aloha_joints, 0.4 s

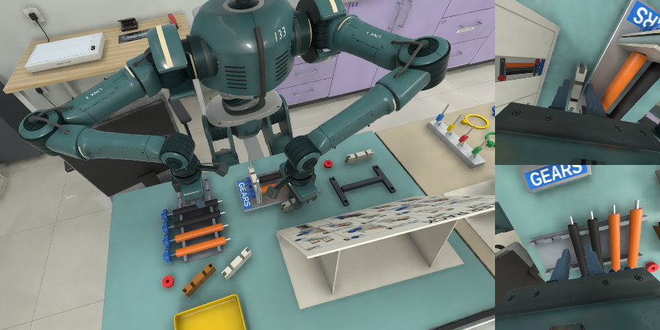R joints 78 71 -88 135 -99 87 -21, 312 -252 65, -1 0 -100, 100 -7 -1, 27. L joints 99 12 -114 100 -85 67 1, 397 0 36, 0 0 -100, -100 -10 0, 30. Torso joints 385. Base. Camera 690 -193 661, -59 14 -80, 32 95 -7
[1.724, 0.205, -1.985, 1.749, -1.487, 1.172, 0.025, 0.27, 1.368, 1.231, -1.542, 2.363, -1.729, 1.512, -0.363, 0.25, 0.385, 0.000, 0.000, 0.000]

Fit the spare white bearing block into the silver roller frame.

[1.715, 0.202, -1.992, 1.744, -1.496, 1.165, 0.026, 0.07, 1.368, 1.231, -1.542, 2.363, -1.730, 1.512, -0.363, 0.25, 0.385, 0.000, 0.000, 0.000]
